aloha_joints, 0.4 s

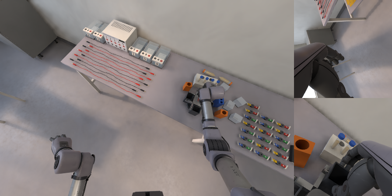R joints 18 15 66 -2 -52 28, 570 -446 114, -1 1 -100, 88 -47 -1, 41, tips 16 18 124, 23 74 125, 5 74 125, -12 43 56, -28 40 51. L joints -40 15 137 -35 -85 0, 189 449 262, -34 69 -63, -94 -21 27, 96, tips 15 12 123, 26 -105 124, 5 -106 125, -16 -106 122, -40 -102 103. Torso joints 649. Base. Camera 216 -2 916, 36 -1 -93, -3 -100 0
[-0.700, 0.261, 2.392, -0.614, -1.483, 0.003, 1.00, 0.015, 0.012, 0.123, 0.026, -0.105, 0.124, 0.005, -0.106, 0.125, -0.016, -0.106, 0.122, -0.040, -0.102, 0.103, 0.320, 0.263, 1.161, -0.032, -0.910, 0.488, 0.42, 0.016, 0.018, 0.124, 0.023, 0.074, 0.125, 0.005, 0.074, 0.125, -0.012, 0.043, 0.056, -0.028, 0.040, 0.051, 0.649, 0.000, 0.000, 0.000]

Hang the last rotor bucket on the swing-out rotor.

[-0.700, 0.261, 2.392, -0.614, -1.483, 0.004, 1.00, 0.015, 0.012, 0.123, 0.026, -0.105, 0.124, 0.005, -0.106, 0.125, -0.016, -0.106, 0.122, -0.040, -0.102, 0.103, 0.327, 0.256, 1.116, -0.043, -0.871, 0.494, 0.34, 0.016, 0.021, 0.124, 0.023, 0.073, 0.125, 0.005, 0.073, 0.125, -0.012, 0.042, 0.056, -0.027, 0.040, 0.051, 0.649, 0.000, 0.000, 0.000]
